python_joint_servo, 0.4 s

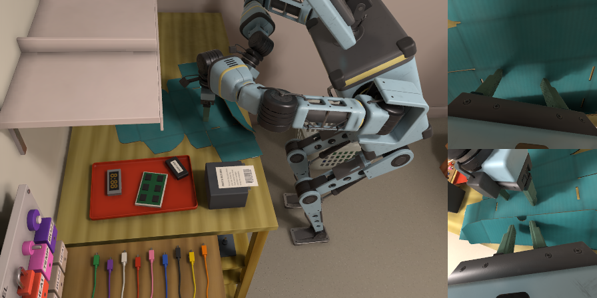R joints 130 39 -99 130 -131 58 -97, 495 -39 50, 54 46 -70, 45 -86 -23, 29. L joints 132 9 -100 74 -81 83 -122, 580 15 15, 1 0 -100, -9 -100 0, 80. Torso joints 280. Base. Camera 690 1018 936, -13 -66 -74, -99 9 9
right.servo_j([2.261, 0.687, -1.728, 2.277, -2.293, 1.004, -1.689])
right.gripper.move(0.029)
left.servo_j([2.304, 0.161, -1.748, 1.288, -1.417, 1.449, -2.125])
left.gripper.move(0.080)
torso.move(0.280)
base.move(0.000, 0.000, 0.000)

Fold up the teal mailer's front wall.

right.servo_j([2.390, 0.635, -1.678, 2.208, -1.856, 1.109, -1.785])
right.gripper.move(0.030)
left.servo_j([2.289, 0.159, -1.756, 1.291, -1.423, 1.436, -2.128])
